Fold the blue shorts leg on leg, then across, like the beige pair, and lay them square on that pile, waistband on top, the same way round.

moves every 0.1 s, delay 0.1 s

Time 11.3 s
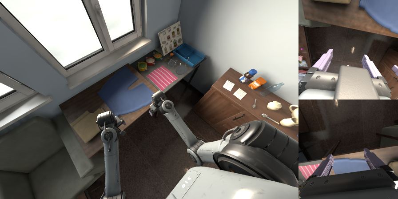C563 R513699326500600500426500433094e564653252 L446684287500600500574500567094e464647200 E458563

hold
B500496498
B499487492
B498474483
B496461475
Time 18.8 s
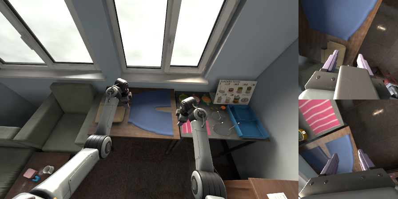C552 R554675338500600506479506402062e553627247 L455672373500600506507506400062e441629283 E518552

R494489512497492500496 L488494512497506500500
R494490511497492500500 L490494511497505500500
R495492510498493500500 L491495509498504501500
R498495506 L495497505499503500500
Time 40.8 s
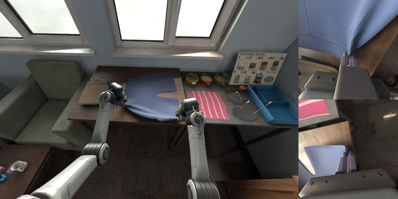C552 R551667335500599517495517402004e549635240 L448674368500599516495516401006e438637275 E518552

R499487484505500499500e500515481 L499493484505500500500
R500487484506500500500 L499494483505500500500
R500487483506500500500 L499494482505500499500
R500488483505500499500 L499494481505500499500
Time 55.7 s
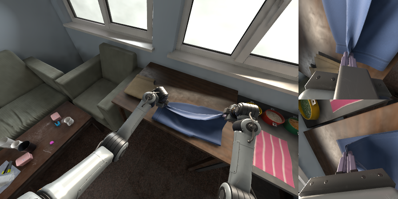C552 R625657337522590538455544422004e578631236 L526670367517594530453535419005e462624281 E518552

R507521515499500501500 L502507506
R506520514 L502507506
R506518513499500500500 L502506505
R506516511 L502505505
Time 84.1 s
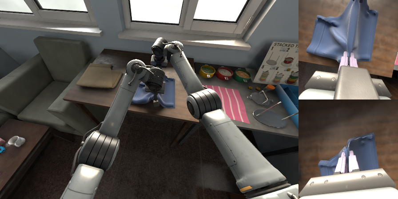C554 R515623398505595531599500485011e549583303 L508623351507590543599500485008e463588265 E482554

hold
R500500500
hold
hold
Le496492502
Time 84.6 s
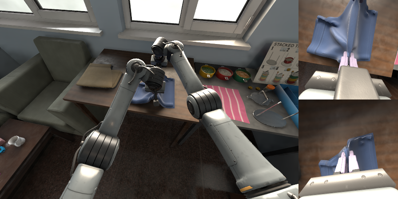C554 R515623397505595531599500485011e549582303 L508623351507590543599500485008e463588265 E482554

Le492485504
L500499501e492482504
Le493481503
L500499500e493483503
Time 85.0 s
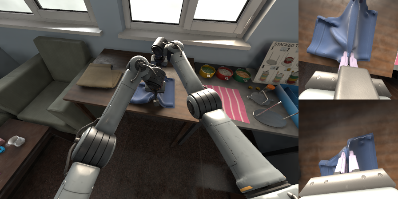C554 R515623397505595531599500485011e549582303 L509623351507590543599500485008e460582267 E482554

Le492483503
Le493483503
Le495482502
Le496482502
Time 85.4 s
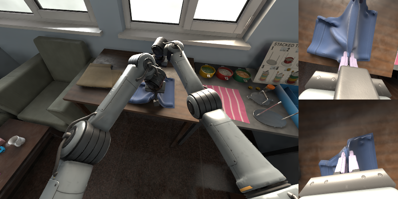C554 R515623397505595531599500485011e549582304 L509623351507590543599500485008e458575268 E482554

L500499500e496481500
Le497482500
Le497481499
Le497479498
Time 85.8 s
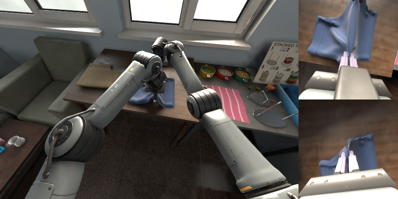C554 R515623397505595531599500485011e549582303 L509623351507590543599500485008e456567268 E482554

Le499479498
Le500480497
L501499501e501481496
Le503480496
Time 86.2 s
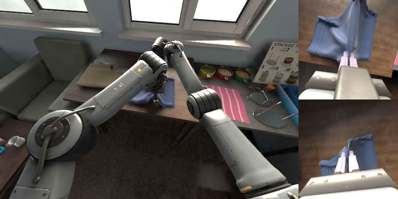C554 R515623397505595531599500485011e549582303 L508623351507590543599500485008e456558267 E482554

R500497500 L500497500501500500500e500482496
R499494500500500501500 L500493499502500500500e496487497
R499491499 L500490498e497493499
R499489499 L500489498
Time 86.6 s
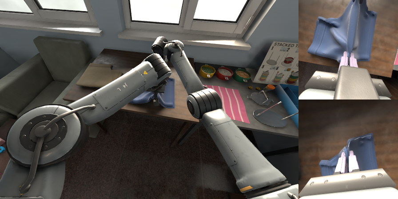C554 R515621397504595531599500485011e549582304 L509621351507590544599500485008e456551265 E482554

R499489499 L499489499
R499488499 L499488499
R499488498501501500500 L498487499500501501500
R499487498 L498487498
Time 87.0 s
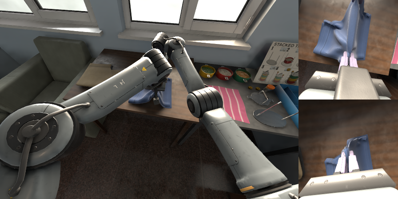C554 R515617397504595531599500485011e548580304 L508617350507589544599500485008e455548265 E482554

R499487498500501501500 L498486498e497489496
R498486498 L497486498500501500500e498487496
R498486498 L497486498
R498485498500501501500 L497485498500501501500
